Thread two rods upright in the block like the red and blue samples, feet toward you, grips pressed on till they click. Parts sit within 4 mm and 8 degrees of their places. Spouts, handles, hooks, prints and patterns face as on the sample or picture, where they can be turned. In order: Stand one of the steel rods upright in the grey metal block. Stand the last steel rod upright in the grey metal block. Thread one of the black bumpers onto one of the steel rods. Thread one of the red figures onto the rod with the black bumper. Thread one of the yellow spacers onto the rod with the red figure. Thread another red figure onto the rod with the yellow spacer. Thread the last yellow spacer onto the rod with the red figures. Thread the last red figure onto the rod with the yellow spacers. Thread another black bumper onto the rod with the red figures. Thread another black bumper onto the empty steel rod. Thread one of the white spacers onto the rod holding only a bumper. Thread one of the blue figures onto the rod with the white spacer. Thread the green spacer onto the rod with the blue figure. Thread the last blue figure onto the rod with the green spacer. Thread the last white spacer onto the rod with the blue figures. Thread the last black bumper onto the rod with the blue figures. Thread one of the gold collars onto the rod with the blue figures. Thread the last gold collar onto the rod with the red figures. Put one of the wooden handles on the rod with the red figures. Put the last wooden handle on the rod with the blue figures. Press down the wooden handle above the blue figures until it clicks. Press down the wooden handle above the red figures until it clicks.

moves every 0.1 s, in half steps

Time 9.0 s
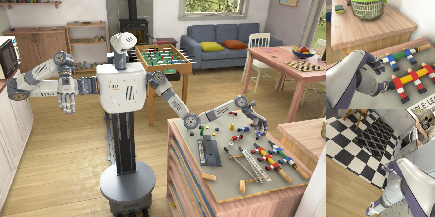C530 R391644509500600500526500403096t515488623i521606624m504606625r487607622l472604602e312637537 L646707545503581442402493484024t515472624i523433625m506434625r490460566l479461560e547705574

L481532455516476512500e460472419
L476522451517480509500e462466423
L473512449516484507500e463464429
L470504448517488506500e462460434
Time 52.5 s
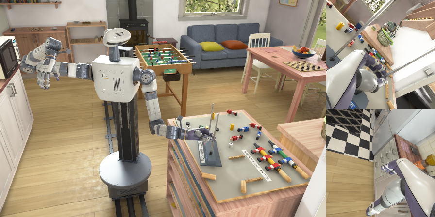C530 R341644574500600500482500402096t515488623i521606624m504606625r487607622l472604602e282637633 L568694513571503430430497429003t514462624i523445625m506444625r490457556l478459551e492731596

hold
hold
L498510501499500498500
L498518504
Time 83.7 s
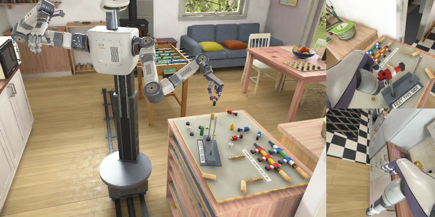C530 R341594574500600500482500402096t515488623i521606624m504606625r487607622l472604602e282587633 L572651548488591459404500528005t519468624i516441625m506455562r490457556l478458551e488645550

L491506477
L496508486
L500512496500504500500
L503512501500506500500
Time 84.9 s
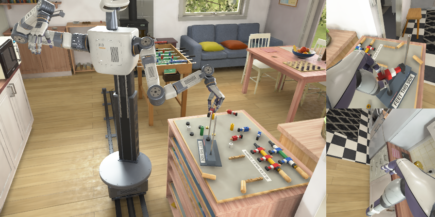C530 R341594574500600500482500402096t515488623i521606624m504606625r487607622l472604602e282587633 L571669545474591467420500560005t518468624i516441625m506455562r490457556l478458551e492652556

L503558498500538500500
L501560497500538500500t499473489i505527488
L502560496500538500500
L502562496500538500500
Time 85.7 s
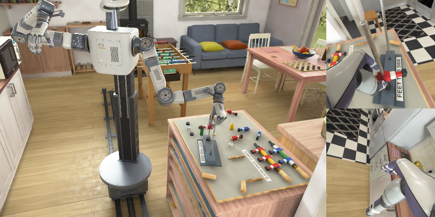C530 R341594574500600500482500402096t515488623i521606624m504606625r487607622l472604602e282587633 L571695544460591486465499594005t513467624i516441626m506455562r490457556l478458551e505661569

L501558497499536498500
L501558495499536498500
L501556495500536500500
L501544497500528500500
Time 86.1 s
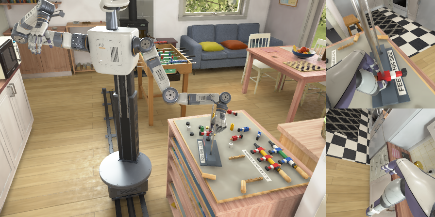C530 R341594574500600500482500402096t515488623i521606624m504606625r487607622l472604602e282587633 L572707543458591497491499600005t513468624i516441626m506455562r490457556l478458551e512663576

L499534498500520500500t506475490i504526488
L499522498499514498500
L502512499499508498500t505481494i503520492
L500506500500504500500t501493498i500507498
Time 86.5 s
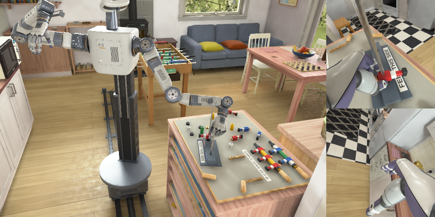C530 R341594574500600500482500402096t515488623i521606624m504606625r487607622l472604602e282587633 L572712543458591500500500600005t515468624i518440626m506455562r490457556l478458551e516663579

Lt499501500i499499500
Lt499503500i499497500
L500500500t499504500i499495500
Lt500510500i499489499m500501505r500502503l500502503
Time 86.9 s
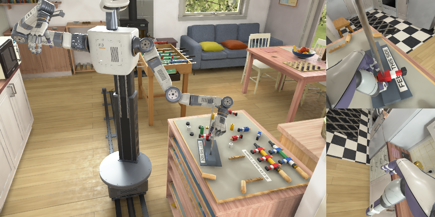C530 R341594574500600500482500402096t515488623i521606624m504606625r487607622l472604602e282587633 L572712543458591501501500600012t513472624i516436626m506455563r490457556l478458551e516663579

Lt501506500i499492499m500501504r500503504l501503505
Lm500501509r500500505l501502506
Li499500500m500500506r500500503
Lt501499500i500501500m500500506r500500502l500500504
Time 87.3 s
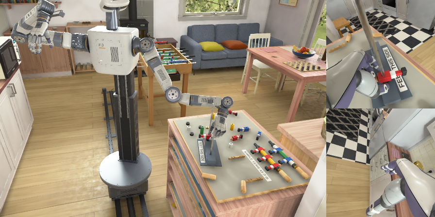C530 R341594574500600500482500402096t515488623i521606624m504606625r487607622l472604602e282587633 L572712543458591501501500600019t514477624i515429625m506457571r490459561l479461557e516663579

Li500501500m500500502r500500502l500500502
Lm500500502r500500502l500500502
Lr500500502
L504500500r500500502
L523494500500496500500
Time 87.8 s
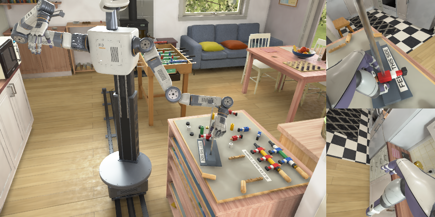C530 R341594574500600500482500402096t515488623i521606624m504606625r487607622l472604602e282587633 L572712543458591501501499600018t515476624i515429625m506457574r490459565l478461560e517663579

L544486505500488500500t500503500i500497500r500501501
L565478525499478498500r500501501e537478509
L574474548499468498500i500498500e534482515
L576470567499464498500
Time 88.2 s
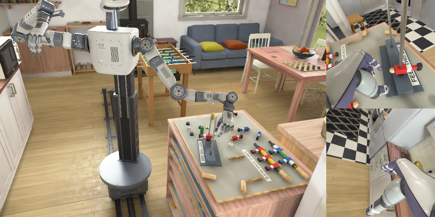C530 R341594574500600500482500402096t515488623i521606624m504606625r487607622l472604602e282587633 L586707550459591493482500598022t515479624i515427625m506457574r490460566l478461560e524659581

L573470578499466498500
L569472583499468498500
L570474585501468497500
L569480587501466497500
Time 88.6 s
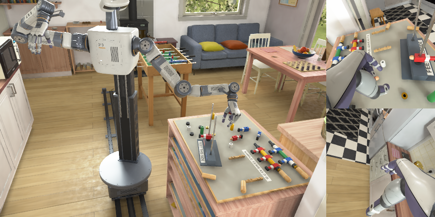C530 R341594574500600500482500402096t515488623i521606624m504606625r487607622l472604602e282587633 L599702565463591484462501592022t515479624i515427625m506457574r490460566l478461560e531657589

L568488586499466498500e535486537
L569502587500466500500e537482543
L567516584498466501500
L558538573498466501500
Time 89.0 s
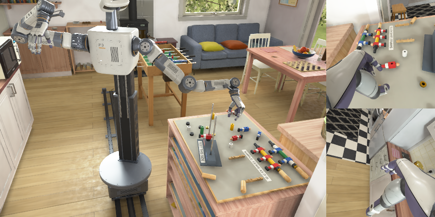C530 R341594574500600500482500402096t515488623i521606624m504606625r487607622l472604602e282587633 L616703585469591472437502578022t515479624i515427625m506457574r490460566l478461560e539654599

L548554560498468501500e514506564
L527554535498474501500e497518550
L509546516500480500500e486524529
L500528500
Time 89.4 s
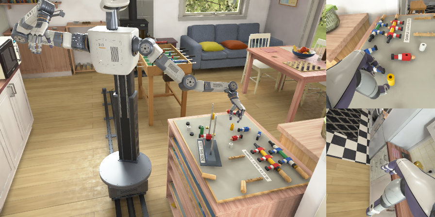C530 R341594574500600500482500402096t515488623i521606624m504606625r487607622l472604602e282587633 L621713592473590466424502566022t515479624i515427625m506457574r490460566l478461560e540656610

hold
hold
hold
L495514496e493510504
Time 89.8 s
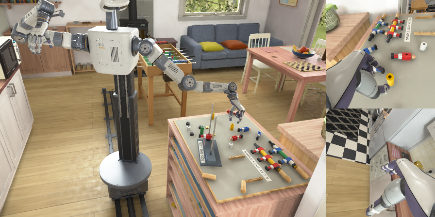C530 R341594574500600500482500402096t515488623i521606624m504606625r487607622l472604602e282587633 L621714591474590466424502565022t515479624i515427625m506457574r490460566l478461560e540657610

L492526491e488516511
L489534488e489514509
L490532487
L490528487
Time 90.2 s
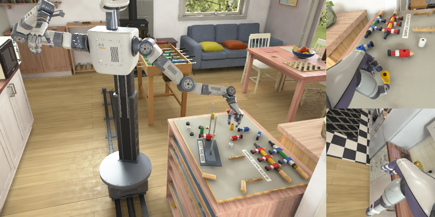C530 R341594574500600500482500402096t515488623i521606624m504606625r487607622l472604602e282587633 L619720589473590467424502566022t515479624i515427625m506457574r490460566l478461560e538659611

L492522491
L497514495
hold
hold
Lt500494500i500506500
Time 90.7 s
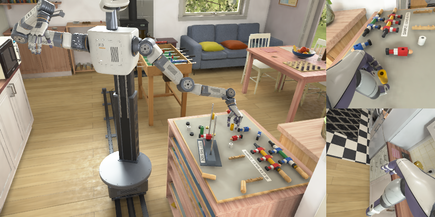C530 R341594574500600500482500402096t515488623i521606624m504606625r487607622l472604602e282587633 L618723588474590466424502565022t515479624i515427625m506457574r490460566l478461560e537660611

Lt500488500i500512500
Lt500489500i500512500
Lt500499500i500502500
Lt501496499i501505498m500500498r500500499l501500499
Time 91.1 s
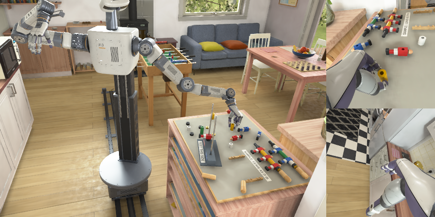C530 R341594574500600500482500402096t515488623i521606624m504606625r487607622l472604602e282587633 L618723588474590466424502565009t515470625i515436626m506457574r490460566l478461560e537660611

Lt501494498i501506498m500500497r500500497l501500497
Li501506498m500500497
Lm500500497r500500497l501500497
Lm500500497r500500497
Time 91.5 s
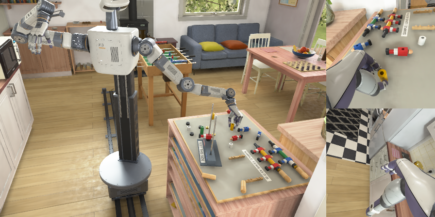C530 R341594574500600500482500402096t515488623i521606624m504606625r487607622l472604602e282587633 L618723588474590466424502565007t515470624i516438625m507456571r490460563l479461556e537660611

Lm500500497l500500498
Lt500494499m500500497r500500497l500500498
L500496500
L500478500500496500500m500500497r500499498l500499498
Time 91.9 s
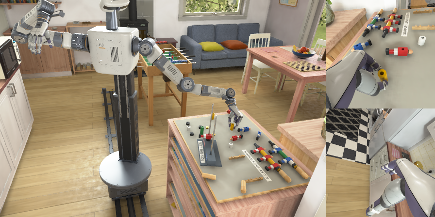C530 R341594574500600500482500402096t515488623i521606624m504606625r487607622l472604602e282587633 L618723588474590466424502565007t515469624i516438625m507456567r490460559l479460554e537660611

L496456498500490500500
L489434488499482498500
L475422477497474499500t501495499m500499499r499499499l500499499
L463416464497470499500e436520412
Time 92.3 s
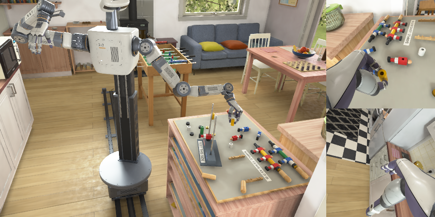C530 R341594574500600500482500402096t515488623i521606624m504606625r487607622l472604602e282587633 L616710585479590463417503555007t514469624i516438625m507456565r490459558l478459552e529665601

L453416455497470499500e431512408
L448416454497476499500e434504418
L445420458497480499500e442500432
L445422460498484501500e447494440
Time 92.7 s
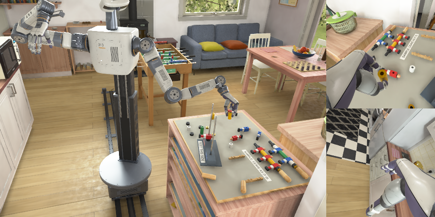C530 R341594574500600500482500402096t515488623i521606624m504606625r487607622l472604602e282587633 L605692576488590458408506538008t515469624i516438625m507455564r490459557l478459552e515666583

L445424460501488502500t502494499r500499500e452492449
L442422460501492502500e456488452
L440422461501492502500
L440422461501492502500
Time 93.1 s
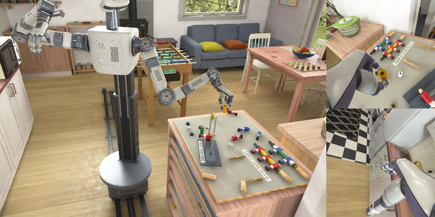C530 R341594574500600500482500402096t515488623i521606624m504606625r487607622l472604602e282587633 L593675567491590457405505531008t515469624i516438625m507455564r490458557l478459552e504664572

L440422461501494502500
L441424462499496503500
L441426462499496503500
L443430461501494502500
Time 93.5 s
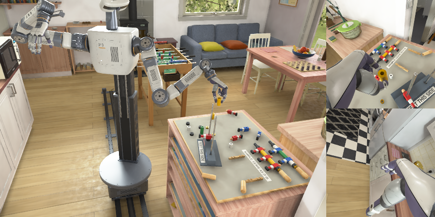C530 R341594574500600500482500402096t515488623i521606624m504606625r487607622l472604602e282587633 L580659559492590457404504526008t516469624i516438625m507455564r490458557l478459552e497661565

L447436461501494502500
L458452464501494502500
L473472469501494502500
L487488482
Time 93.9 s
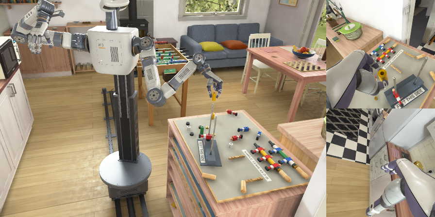C530 R341594574500600500482500402096t515488623i521606624m504606625r487607622l472604602e282587633 L571648551494590458402503521008t516469624i516438625m507455564r490458557l478459552e491658560

L499496494
L502500499
hold
hold
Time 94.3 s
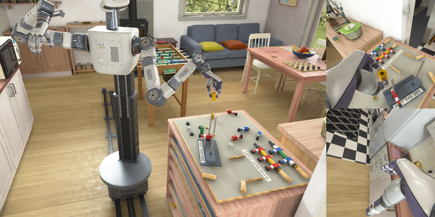C530 R341594574500600500482500402096t515488623i521606624m504606625r487607622l472604602e282587633 L571648550493590458402503521008t516469624i516438625m507455564r490458557l478459552e491657560

L498502489499500503500
L497506479499500505500
L498508473497500506500
L498508473
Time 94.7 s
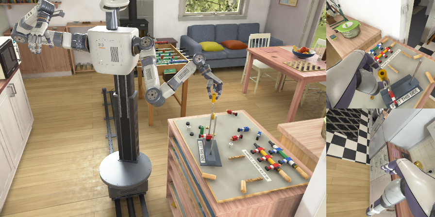C530 R341594574500600500482500402096t515488623i521606624m504606625r487607622l472604602e282587633 L571649547490590457402500521008t516469624i516438625m507455564r490458557l478459552e490656559

L498512485498502501500
L500518496
L500528500
L500540500500502500500
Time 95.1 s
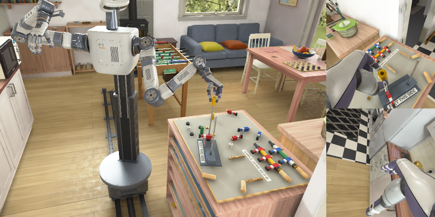C530 R341594574500600500482500402096t515488623i521606624m504606625r487607622l472604602e282587633 L570653545490589456402499522008t516469624i516438625m507455564r490458557l478459552e488658560

L500562500500506500500
L501586502500508500500
L500602500500508500500
L500608500500508500500
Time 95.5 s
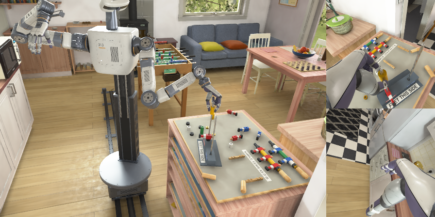C530 R341594574500600500482500402096t515488623i521606624m504606625r487607622l472604602e282587633 L570670545487589457404499527008t516469624i516438625m507455564r490458557l478459552e482664565

L500610500500508500500
L500610500500508500500e475528533
L500602500500508500500e482522529
L502590499500506500500
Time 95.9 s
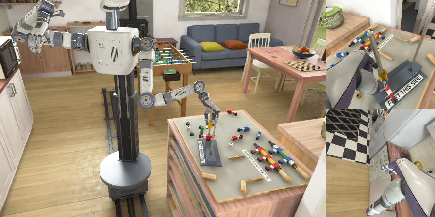C530 R341594574500600500482500402096t515488623i521606624m504606625r487607622l472604602e282587633 L570692545484589458406499533008t516469624i516438625m507455564r490458557l478459552e477670572

L500566500500504500500
L500540500t500495498i500504499
L500518500t500498500i500502500
L500506500t500501500i500499500
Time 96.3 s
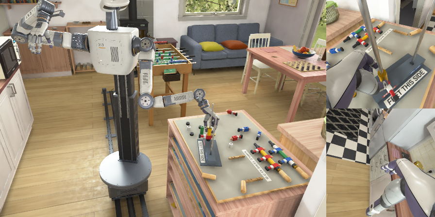C530 R341594574500600500482500402096t515488623i521606624m504606625r487607622l472604602e282587633 L570703545483589458406499535008t515469624i515437625m507455564r490458557l478459552e476673576

Lt500503500i500497500
Lt500505500i500495500
Lt500508500i500493500m500501503r500500502l500502502
Lt500506500m500501507r500500504l501502503
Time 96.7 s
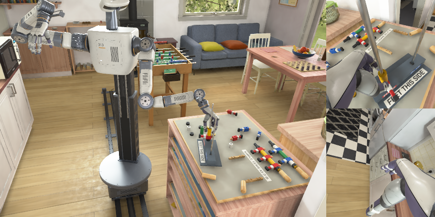C530 R341594574500600500482500402096t515488623i521606624m504606625r487607622l472604602e282587633 L570703545483589458406499535016t515475624i516432625m507456565r490458558l478459552e476673576

Lm500501507r500501503l500501502
Lm499500506r500500502l501500505
Lr500500502
Li499500500r500500502
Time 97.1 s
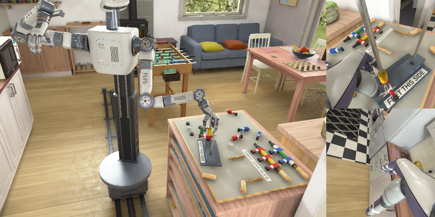C530 R341594574500600500482500402096t515488623i521606624m504606625r487607622l472604602e282587633 L570703545483589458406499535021t515478624i516429625m506457573r490458562l479461558e476673576

Lm500500501r500500502l500500502
Lr500500502
L501498502500502500500
L506486515r500501501
L516468532500504500500r500501501
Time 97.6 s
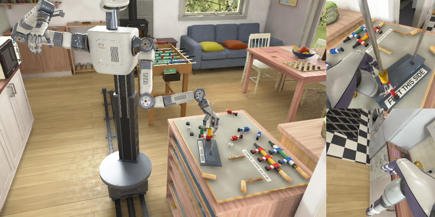C530 R341594574500600500482500402096t515488623i521606624m504606625r487607622l472604602e282587633 L571702546483589458406499535021t515478624i515428625m506457574r490459565l478461560e477673576

L530442536502508499500
L544420528504512500500r500501501
L560408516506514503500e603476491
L569410508509514504500
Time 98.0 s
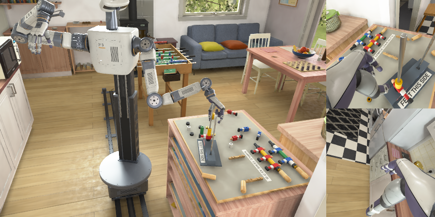C530 R341594574500600500482500402096t515488623i521606624m504606625r487607622l472604602e282587633 L580686552480590462409497542021t515478624i515428625m506457574r490460566l479461560e493671576

L573414499508514502500
L571420496508512502500
L558438497505510501500
L541456499504508500500
